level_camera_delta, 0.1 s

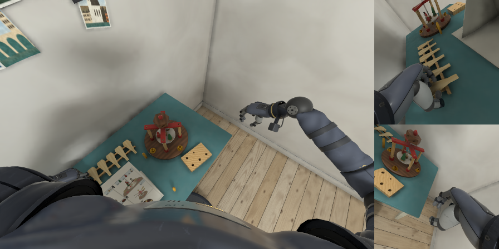R 289 554 361, 3 100 5, -71 -1 70, 30, tips 15 25 124, 24 69 125, 7 70 126, -9 40 65, -21 39 60. L -552 786 125, 11 99 -10, -67 0 -74, 15, tips 17 -24 106, 17 -65 108, 6 -43 71, -10 -41 63, -21 -39 57. Base. Camera 818, 0 85 53, 100 0 0

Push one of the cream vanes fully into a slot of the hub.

R500500500500500500499t500500500m500500500l500500500 L503498503499500500499t500500500i500501499m500500501r500500500l500500500
